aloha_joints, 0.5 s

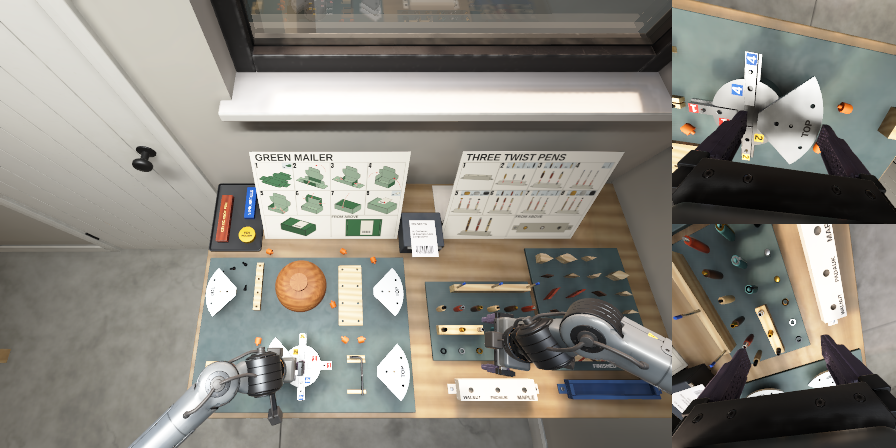R joints 8 77 -54 124 -56 -35 40, 220 -359 1029, 0 0 -100, -99 17 0, 94. L joints -22 30 -37 113 -36 -75 79, 166 140 940, 0 0 -100, 0 100 0, 94. Torso joints 786. Base. Head 0 69. Camera 216 0 1813, 36 0 -93, 0 -100 0
[-0.376, 0.516, -0.640, 1.976, -0.620, -1.311, 1.387, 1.00, 0.137, 1.346, -0.945, 2.156, -0.969, -0.609, 0.690, 1.00, 0.786, 0.000, 0.000, 0.000, 0.001, 1.200]

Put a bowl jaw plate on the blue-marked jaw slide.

[-0.159, 0.335, -0.990, 1.847, -0.441, -1.466, 1.459, 1.00, 0.137, 1.347, -0.945, 2.156, -0.969, -0.609, 0.690, 1.00, 0.785, 0.000, 0.000, 0.000, 0.001, 1.200]
